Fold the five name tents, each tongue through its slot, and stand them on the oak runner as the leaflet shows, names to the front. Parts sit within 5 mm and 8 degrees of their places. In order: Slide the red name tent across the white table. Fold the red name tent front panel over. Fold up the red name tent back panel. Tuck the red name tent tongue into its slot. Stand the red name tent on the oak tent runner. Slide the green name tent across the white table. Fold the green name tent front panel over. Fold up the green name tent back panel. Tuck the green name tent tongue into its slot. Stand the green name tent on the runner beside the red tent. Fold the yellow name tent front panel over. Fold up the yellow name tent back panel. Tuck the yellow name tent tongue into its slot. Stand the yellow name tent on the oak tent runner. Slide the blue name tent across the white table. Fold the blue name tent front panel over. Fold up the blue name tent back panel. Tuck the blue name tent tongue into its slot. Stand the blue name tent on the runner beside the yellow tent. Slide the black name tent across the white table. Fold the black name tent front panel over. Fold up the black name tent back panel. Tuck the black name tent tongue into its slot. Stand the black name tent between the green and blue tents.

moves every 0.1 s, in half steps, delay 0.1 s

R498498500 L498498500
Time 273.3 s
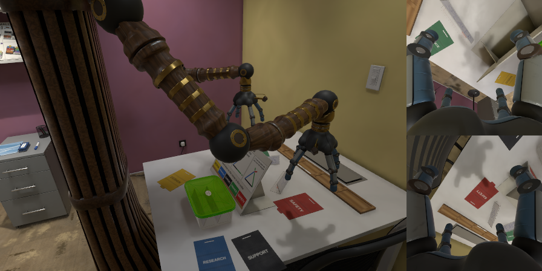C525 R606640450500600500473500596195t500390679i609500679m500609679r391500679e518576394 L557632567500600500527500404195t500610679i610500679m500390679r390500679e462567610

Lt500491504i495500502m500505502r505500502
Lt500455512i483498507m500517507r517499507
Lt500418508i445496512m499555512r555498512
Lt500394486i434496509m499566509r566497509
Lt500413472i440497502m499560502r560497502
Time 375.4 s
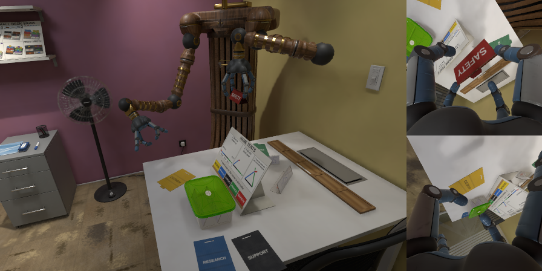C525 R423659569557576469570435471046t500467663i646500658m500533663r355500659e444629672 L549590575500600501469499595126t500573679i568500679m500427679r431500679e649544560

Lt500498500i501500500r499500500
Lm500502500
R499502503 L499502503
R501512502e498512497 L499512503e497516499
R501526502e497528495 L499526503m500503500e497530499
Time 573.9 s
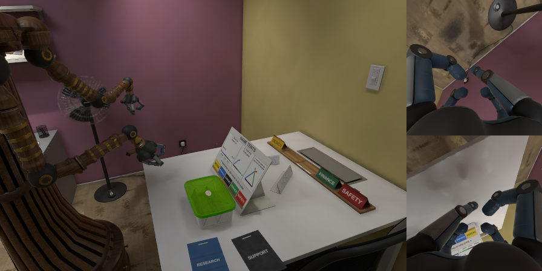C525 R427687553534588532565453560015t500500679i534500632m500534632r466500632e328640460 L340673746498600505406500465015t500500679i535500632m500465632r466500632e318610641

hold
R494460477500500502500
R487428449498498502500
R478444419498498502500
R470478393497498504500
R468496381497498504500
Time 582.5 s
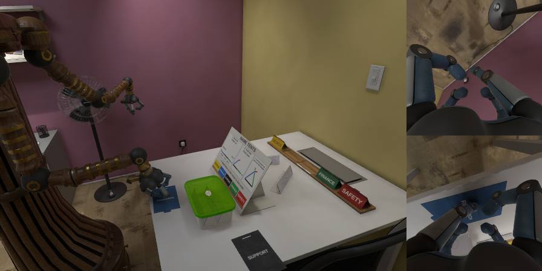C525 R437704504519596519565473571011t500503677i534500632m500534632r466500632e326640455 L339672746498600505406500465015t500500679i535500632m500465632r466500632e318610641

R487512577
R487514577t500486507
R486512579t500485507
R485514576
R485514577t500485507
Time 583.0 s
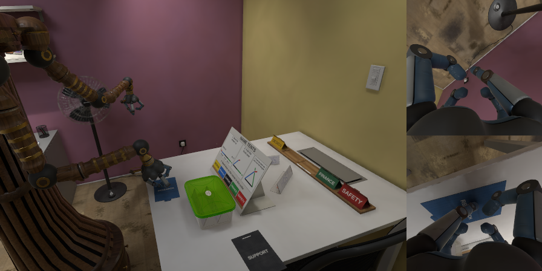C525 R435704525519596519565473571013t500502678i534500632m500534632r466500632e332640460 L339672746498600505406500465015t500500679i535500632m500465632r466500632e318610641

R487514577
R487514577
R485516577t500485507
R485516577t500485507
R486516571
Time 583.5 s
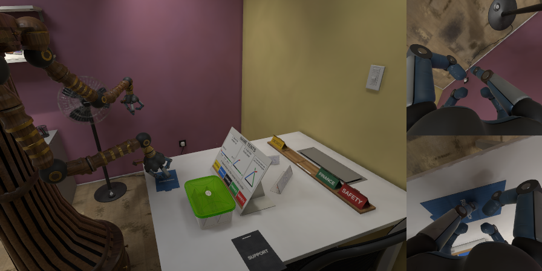C525 R433704546519596519565473571013t500501678i534500632m500534632r466500632e339638468 L339672746498600505406500465015t500500679i535500632m500465632r466500632e318610641

R488516545t500485508
R493514517t500486507
R499510508t500484508
R504504511
R508500514
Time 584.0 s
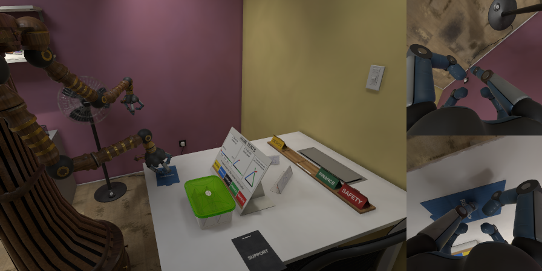C525 R433703554519596519565473571016t500499680i534500632m500534632r466500632e342637472 L339672746498600505406500465015t500500679i535500632m500465632r466500632e318611641

R506496513
R498476502t500492503
R489452492t500496502
R488434486t500508497
R488438486t500511495
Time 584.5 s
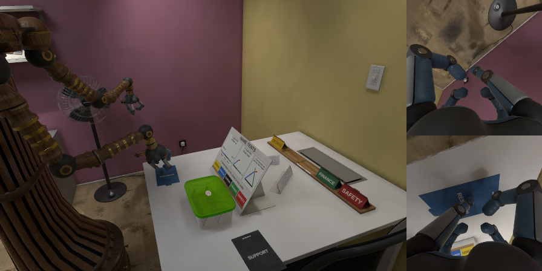C525 R433695556519596519565473571027t500487685i534500632m500534632r466500632e342637472 L340673746498600505406500465015t500500679i535500632m500465632r466500632e318611641

R492464490t500507497
R497488495t500504498
Rt500503498
hold
hold
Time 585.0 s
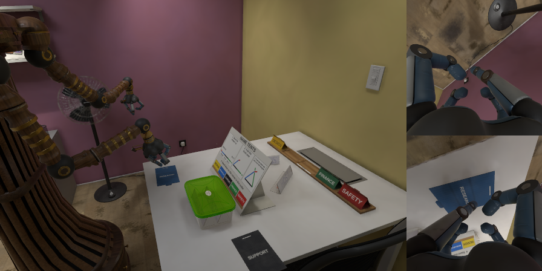C525 R431688554518596519565473571015t500500679i534500632m500534632r466500632e342637471 L340673746498600505406500465015t500500679i535500632m500465632r466500632e318611641

hold
hold
R499500496
hold
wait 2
R503500470509480497500 L518502452499500494500
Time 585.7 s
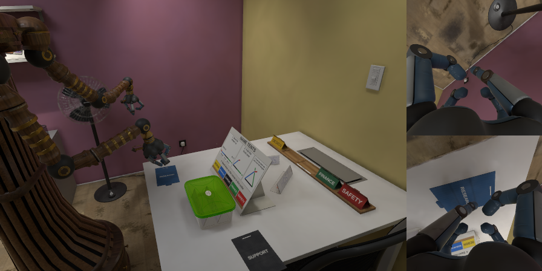C525 R431688554518596519565473571015t500500679i534500632m500534632r466500632e342637471 L340673746498600505406500465015t500500679i535500632m500465632r466500632e318611641

R508502444517458497500 L538506407498500489500
R510504433519450495500 L544508388498500487500
R510504433519452495500 L544506390498498487500
R509504437519452497500 L543510394496498487500
R511504439519452497500 L544512396496500487500
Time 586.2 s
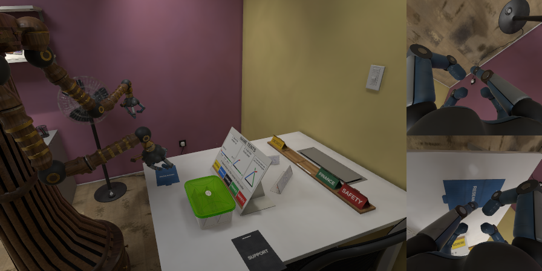C525 R433689540510591539532460586015t500500679i534500632m500534632r466500632e336639461 L350674721508600504407509464015t500500679i535500632m500465632r466500632e316626618

R511506439519452497500 L544512396496500485500
R511506437519452495500 L545512392495500485500
R511508437519450495500 L545510392494500487500
R510518441517454497500 L543508392496500487500
R507538459511468498500 L543510392496500485500
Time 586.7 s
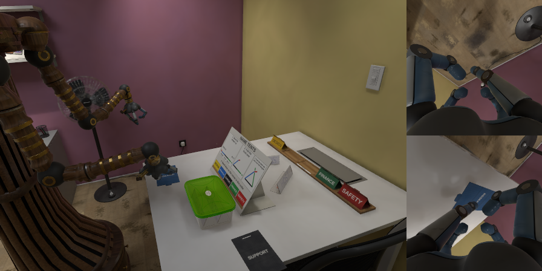C525 R435691523491583556489444582015t500500679i534500632m500534632r466500632e341638460 L363677692519598502409519464015t500500679i535500632m500465632r466500632e308636596

R502552478504484499500 L545510392496500485500
R499536494 L545510394496500485500
L543510394495500485500
L543510394495500485500
R498498498 L545508392496500485500
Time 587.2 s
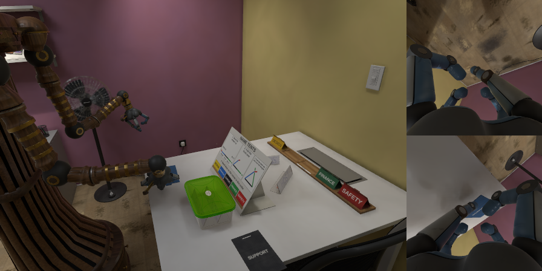C525 R436699520486581557480441578015t500500679i534500632m500534632r466500632e344638460 L375680663531595499412529462015t500500679i535500632m500465632r466500632e296640578

R500500498500500500500 L545508392496500485500
L545510392496500485500
L545510394498500486500
L543510394498500486500
L543510394496500485500
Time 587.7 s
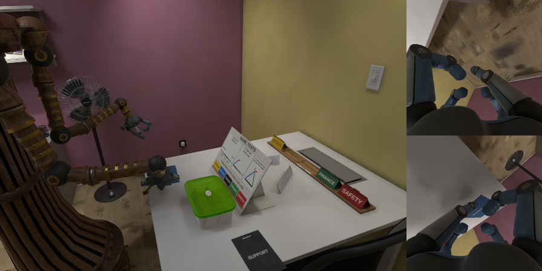C525 R436700519486581557480441578015t500500679i534500632m500534632r466500632e344638460 L388683633543590498416539461015t500500679i535500632m500465632r466500632e282640564

L543510394496500485500
L543510396496500485500
L542508398498500486500e469492468
L539508405498500487500e471492479
L535508417498500487500
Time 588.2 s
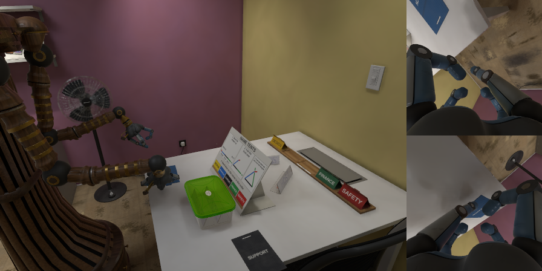C525 R436700519486581557480441578015t500500679i534500632m500534632r466500632e344638460 L400686604553585496422547460015t500500679i535500632m500465632r466500632e271638556

R498498500 L535508417498500487500
L536508409498500487500
L539508403498500487500
L539510407498500487500
L536508413498500487500
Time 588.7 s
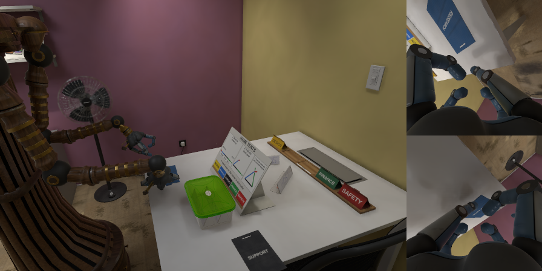C525 R436700519486581557480441578015t500500679i534500632m500534632r466500632e344638460 L411688579562578495427554458015t500500679i535500632m500465632r466500632e267636553

L536508409498500487500e497500504
L541510404498500486500
L542514402498500486500
L539520405496500487500
L525536435497500491500
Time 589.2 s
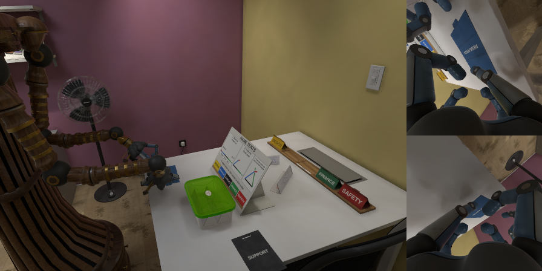C525 R436700519486581557480441578015t500500679i534500632m500534632r466500632e344638460 L422692553570571493434562457015t500500679i535500632m500465632r466500632e269637554

L511554471
L503542492501500496500
L498516500
hold
hold
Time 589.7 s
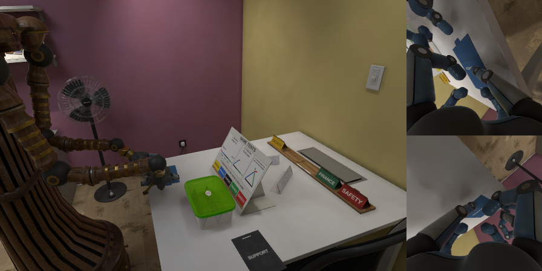C525 R436700519486581557480441578015t500500679i534500632m500534632r466500632e344638460 L425700546573568493437564456015t500500679i535500632m500465632r466500632e270637554

hold
hold
L500500502
R500498502 L499500504
hold
R498498502
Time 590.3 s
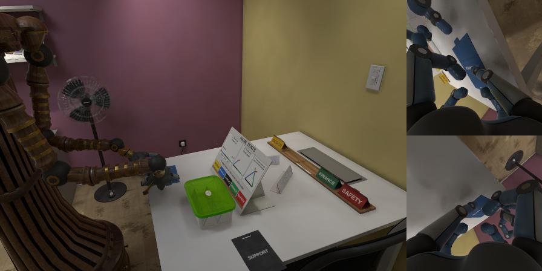C525 R436700520486581557480441578015t500500679i534500632m500534632r466500632e344638460 L425700547573568493436564456015t500500679i535500632m500465632r466500632e270637554

hold
hold
R497512506 L498518498498500502500
R494524511 L498532498
R494526513 L500524500
R493520515 L500510500
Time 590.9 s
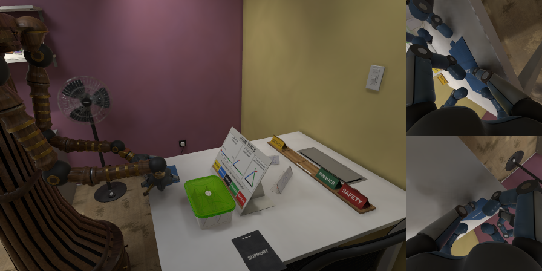C525 R436704521485581557480441578015t500500679i534500632m500534632r466500632e344638460 L425705546573568493436563456012t500497677i535500632m500465632r466500632e271637555

R493512517 Lt500504502
R495504517 L498504502t500506503
R495502517t500496502 Lt500508504
R493500515t500495503
R494494511t500495503 Lt500507505
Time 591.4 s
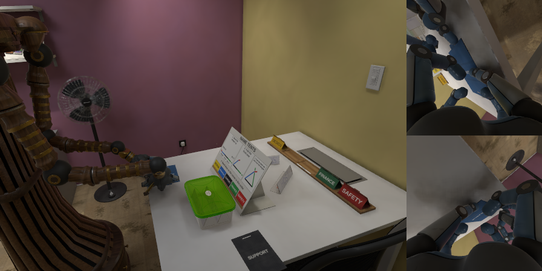C525 R435705525486581557480441578012t500502677i534500632m500534632r466500632e344637461 L425705546573568493436563456010t500495675i535500632m500465632r466500632e271637555

R495488507t500495503
R495488505t500496502 Lt500511506
R497488504500498500500 Lt500512506
R497486504500496500500t500501500e506498511 Lt500515507
R497482504500494500500t500503499 Lt500510505
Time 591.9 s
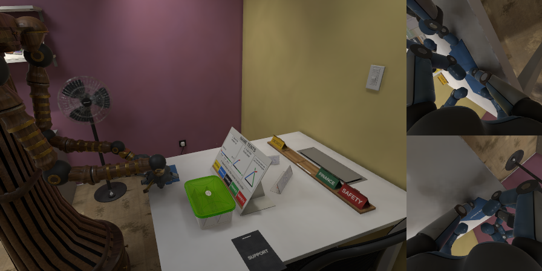C525 R434702527485581557479441578018t500496681i534500632m500534632r466500632e344637462 L425705546573568493436563456011t500496677i535500632m500465632r466500632e271637555

R499480506500492500500t500503498 Lt500511506
R499478506500492500500 Lt500513506
R498476510500492500500t500501499 Lt500513506
R496476511500490500500 L498504500
R496478513500490500500 L498502498t500514507
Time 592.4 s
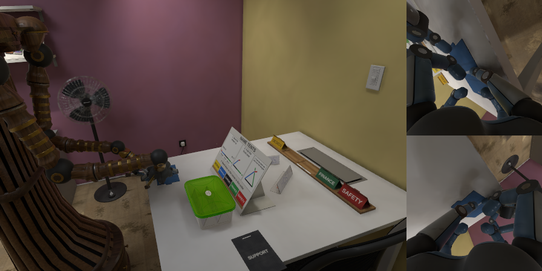C525 R434696529481581555472441576015t500500679i534500632m500534632r466500632e346637464 L425705546573568493436563456013t500498677i535500632m500465632r466500632e271637555

R496482511500492500500
R500494498500492500500 L496502497
R506508479500492502500 L496502497t500513507
R512522468500492502500 Lt500513506
R514534466500492500500 L496504497
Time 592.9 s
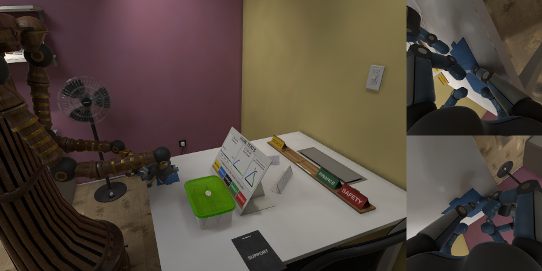C525 R435697526476581554467441574015t500500679i534500632m500534632r466500632e350636465 L425704546573568493436563456015t500500679i535500632m500465632r466500632e271637554

R509538485500492498500
R503532509500494498500
R500518512498496500500 Lt500511506
hold
hold
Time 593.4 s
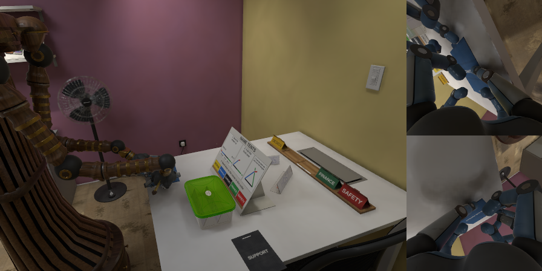C525 R436704525473581552463441572015t500500679i534500632m500534632r466500632e354634466 L425704546573568493436563456015t500500679i535500632m500465632r466500632e271637554

Lt500513506
R498494500500502500500 L496502497t500514506
R498464500500508500500 L496472497
R498432500500514498500 L496440497
R496418499500516498500 L498422500t500499499
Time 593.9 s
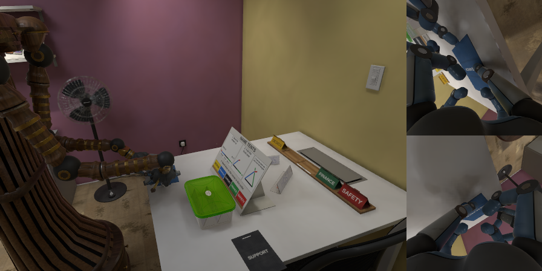C525 R436696525477581554467442574015t500500679i534500632m500534632r466500632e351636465 L425697546573568493436563456028t500513685i535500632m500465632r466500632e270637554

R494418497502516500500 L498422500500498500500t500489495
R497428483502518502500 L498432502t500489495
R499444471502516502500 L497448506t500493497
R500492476500510500500 L497494506
R500540488500504500500 L498538502
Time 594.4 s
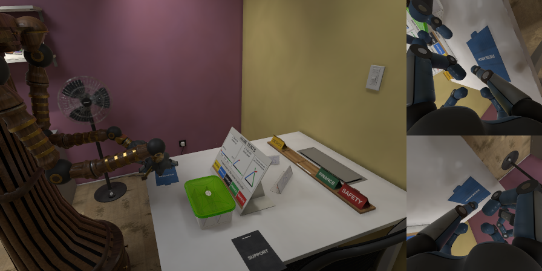C525 R436681521485581556478442578015t500500679i534500632m500534632r466500632e345637462 L424683547572569493436563455016t500501679i535500632m500465632r466500632e269637553

R499560496 L500558500
R498560498 L498558500
R498560500 L496558501
R498554500 L496554501
R498532500 L498532500
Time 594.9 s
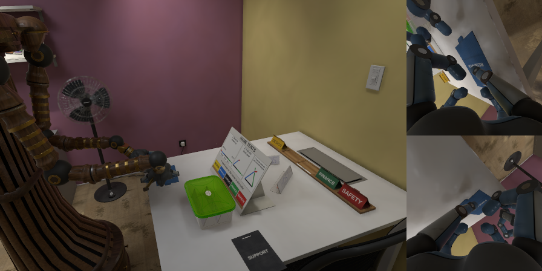C525 R436698520484581557479441578015t500500679i534500632m500534632r466500632e345637461 L424700547572569493436563455015t500500679i535500632m500465632r466500632e270637554

hold
hold
hold
R494504497500502500500 L496500499
R491512494 L494504497
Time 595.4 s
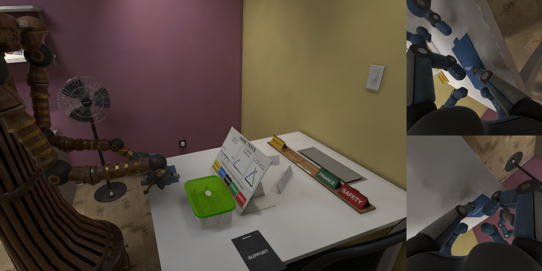C525 R436700520485581557479441578015t500500679i534500632m500534632r466500632e344638461 L424701547573569493436563455015t500500679i535500632m500465632r466500632e270637554

R490516500500502502500 L494516497
R492516511 L498524500
R495518515 L500518502
R495518515 L498510502
R493510515
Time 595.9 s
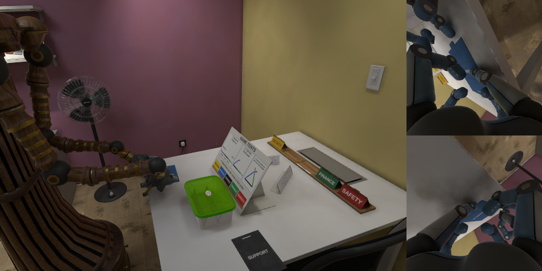C525 R434705522485581557480441578012t500502677i534500632m500534632r466500632e344638461 L424705546573568493437563455011t500496677i535500632m500465632r466500632e270637554

R493504517 Lt500504502
R493502519t500496502 Lt500505502
R493500517t500495503 Lt500506503
R494492511 Lt500508504
R495488507t500495503
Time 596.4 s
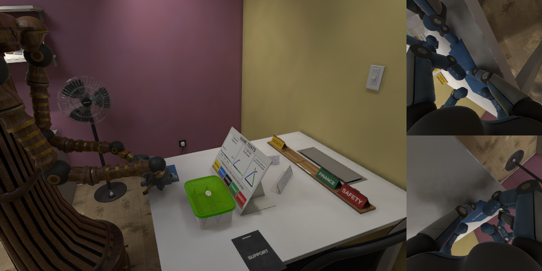C525 R434704526485581557480441578014t500501678i534500632m500534632r466500632e343638462 L424705547573568493437563455010t500495676i535500632m500465632r466500632e270637554

R495488505t500496502 Lt500509505
R495488503 L498502500500500500500
R497486504500496500500t500501500
R497482504500492500500t500503499 Lt500509505
R499480506500492500500t500502499 Lt500510505
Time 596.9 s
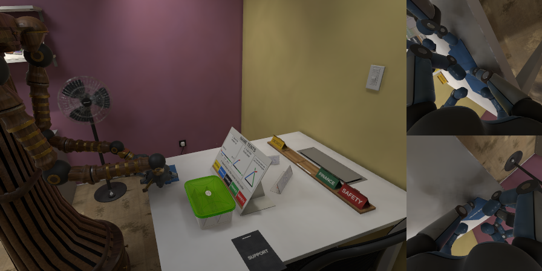C525 R433701527484581556478441578019t500496681i534500632m500534632r466500632e344638462 L424705547573568494437563455012t500497677i535500632m500465632r466500632e270637554

R499478508500492500500t500504498 Lt500511506
R498478512500492500500
R496478513500492500500t500505497 L496504497
R495478515502492500500 L496504497t500512506
R495480515502492500500t500504497 L498502498t500512506
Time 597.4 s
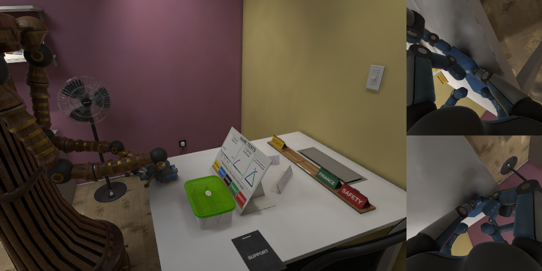C525 R433695529480581555472441576016t500498680i534500632m500534632r466500632e346637463 L424704547573568494437563455013t500498678i535500632m500465632r466500632e270637554

R500492500500492500500t500503498 L498500498t500513506
R505508481500492500500 Lt500512506
R512522468500492500500 L497502495
R514534466500492500500
R509538485500492500500t500499501 L496504497
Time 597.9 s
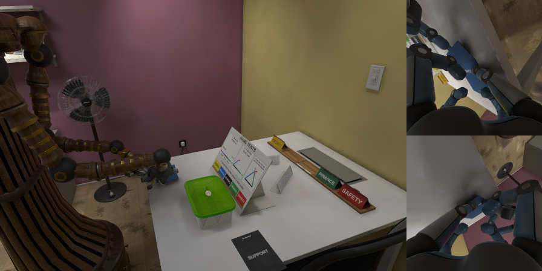C525 R435699524475581553466441574013t500501678i534500632m500534632r466500632e350636464 L424704547573568494437564455016t500501679i535500632m500465632r466500632e270637554

R503534509500492500500
R500518512
hold
hold
hold
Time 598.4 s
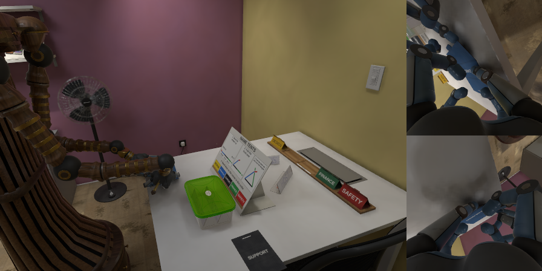C525 R435704526473581553464441572015t500500679i534500632m500534632r466500632e353635465 L424704547573568494437564455016t500501679i535500632m500465632r466500632e270637554

R498498512500496500500 Lt500509504
R500494522500492500500
R507478528500492500500
R515462529500494498500
R517458531500496498500
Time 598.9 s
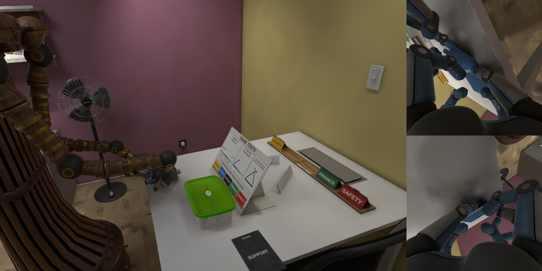C525 R436701530471581551460441570015t500500679i534500632m500534632r466500632e356634467 L424704547573568494437564455016t500501679i535500632m500465632r466500632e270637554

R516462537500498500500
R515470543 Lt500508504
R510478546e521488528
R504486545
R501492541
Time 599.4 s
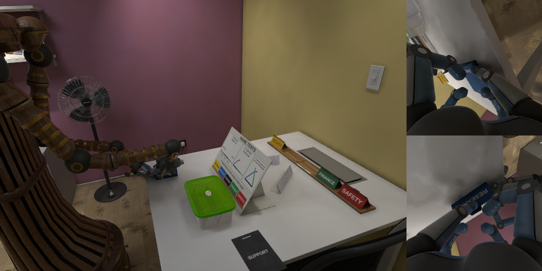C525 R440693543470581551459441570015t500499679i534500632m500534632r466500632e363630474 L424704547573568494437563455016t500501679i535500632m500465632r466500632e270637554

R498498532t500502499
R493502527
R490496525
R492490523t500501499 Lt500507504
R492492523
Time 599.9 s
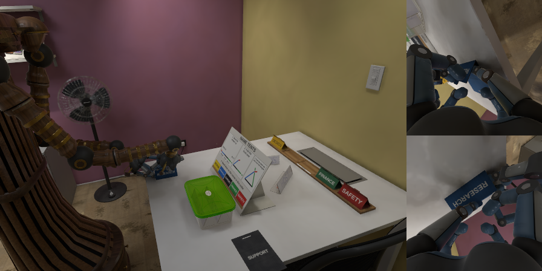C525 R440692551470581551459441570014t500501678i534500632m500534632r466500632e364629476 L424704547573568494437563455016t500500679i535500632m500465632r466500632e270637554

R492496525
R492500523 Lt500507503
R493502519t500499500 Lt500506503
R494506513t500498501 Lt500508504
R497510508498500500500t500498501 Lt500510504
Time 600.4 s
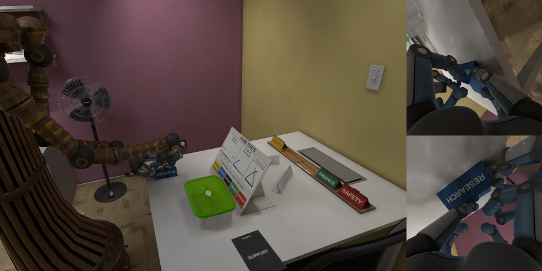C525 R438692556470581551459441570013t500502677i534500632m500534632r466500632e364629478 L424704547573568494437563455014t500499679i535500632m500465632r466500632e270637554

R497510504490502496500t500499501 Lt500506503
R497506504485506493500 Lt500508504
R495504503481506493500t500498501 Lt500508504
R496502501481506493500t500497502 Lt500506503
Lt500506503
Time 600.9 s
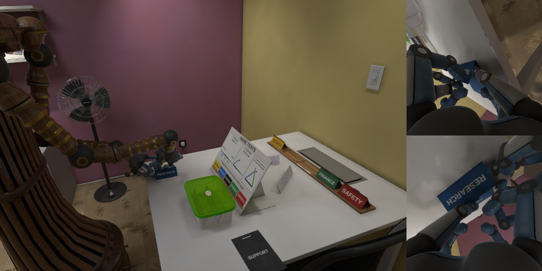C525 R438694557476588540460453579013t500501678i534500632m500534632r466500632e362629480 L424704547573568494437564455015t500500679i535500632m500465632r466500632e270637554

R498498500t500497502 Lt500507503
R500486500504498501500t500497502 Lt500505502
R501474496510496504500 L498500500t500507503
R505464483513496504500 L498498500t500509504
R508460465513496504500t500501499 L498498498t500509504
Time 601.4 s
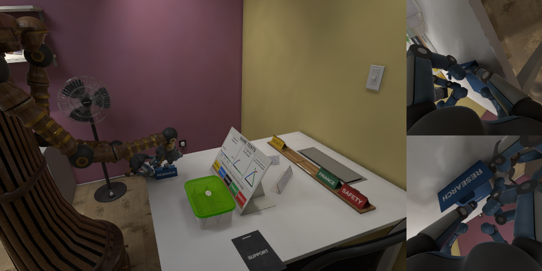C525 R438689556474586544459449576017t500498680i534500632m500534632r466500632e363629479 L424704547573568493437563455016t500501679i535500632m500465632r466500632e270637554

R514468444513496506500t500502499 L496498497
R518480434513494506500t500502499 Lt500506503
R512490455510496504500 Lt500506503
R503496484
Lt500505502
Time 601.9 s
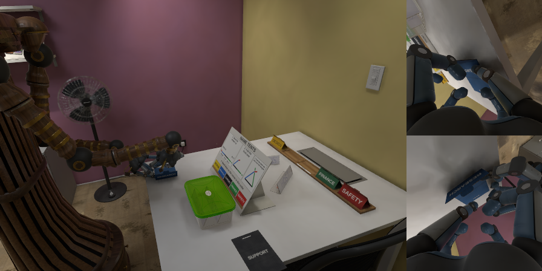C525 R441684544470581551459441569015t500500679i534500632m500534632r466500632e364630474 L424703547573568494437563455018t500503680i535500632m500465632r466500632e270637554

Lt500504502
R499500496500504500500 L498500500
R499498473502524502500 L500494502
R496496451505546507500 L503486507t500503502
R482498442509556508500 L505480509
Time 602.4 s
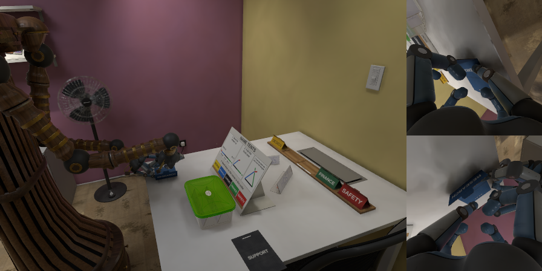C525 R441684539478579557473439575015t500500679i534500632m500534632r466500632e357633470 L424702547573568493437563455022t500507682i535500632m500465632r466500632e270637554

R467504444509556506500 L502478511502504500500t500496498
R451510457507554505500 L488480520506520499500t500494497
R440514469507550505500 L475480528511538498500t500495497
R434520484507548505500 L471484538513548498500
R429528498507548505500 L474494546513552498500
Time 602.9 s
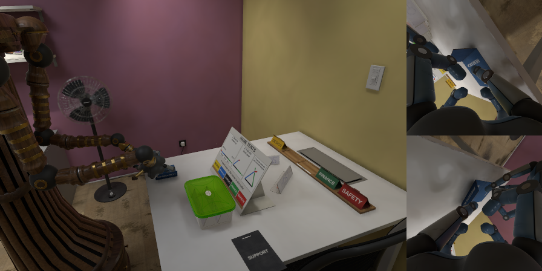C525 R429687528505575566515434574015t500500679i534500632m500534632r466500632e326640453 L420697553570569481429566477016t500501679i535500632m500465632r466500632e268637559

R432534508509550506500 L479500553513554496500
R442538518509554506500 L483502560515556496500
R454538529509556506500 L487504565514560498500
R471536538509558506500 L493506564514560498500
R489530541509556506500 L498506560514560498500
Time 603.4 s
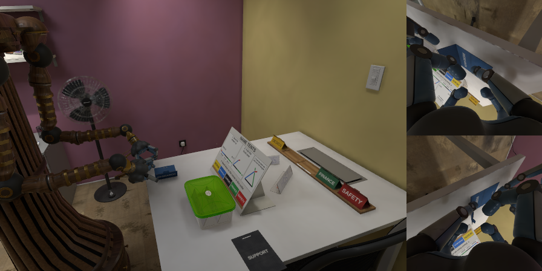C525 R417697534534572561553432551015t500500679i534500632m500534632r466500632e302638442 L416698569556571456432569525016t500501679i535500632m500465632r466500632e278640568

R503522543507554505500 L501506553514558498500
R513516541507552505500 L502504545514554498500
R520510534508550503500 L504504535514552500500
R522506526506548503500 L505506527516552501500
R521502518504534503500 L505504519516556499500
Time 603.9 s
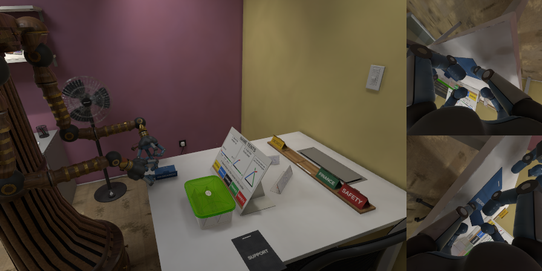C525 R422701543556571543573433515015t500500679i534500632m500534632r466500632e302639449 L416700580531577444458564564016t500501679i535500632m500465632r466500632e301640575

R521500510502514500500 L506502511516556499500
R511500504 L505500505512538500500
L502498500506516501500
hold
hold
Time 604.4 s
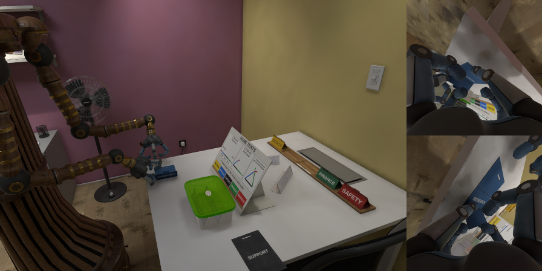C525 R425702545558571540574434510015t500500679i534500632m500534632r466500632e304639451 L417701581516581443479559578016t500501679i535500632m500465632r466500632e311638577

hold
hold
R500498498
R500498498 L499498496
L499498496
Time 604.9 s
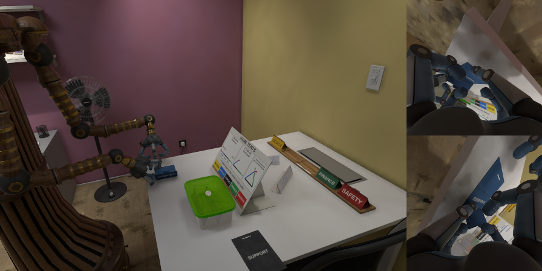C525 R425702545558571540574434510015t500500679i534500632m500534632r466500632e304639451 L417701581515581443479559578016t500501679i535500632m500465632r466500632e311638577

hold
hold
R498514498500498500500 L499508494
R496524497500496500500 L498516487500498500500
R496518497 L501518484
R499510496 L503518482
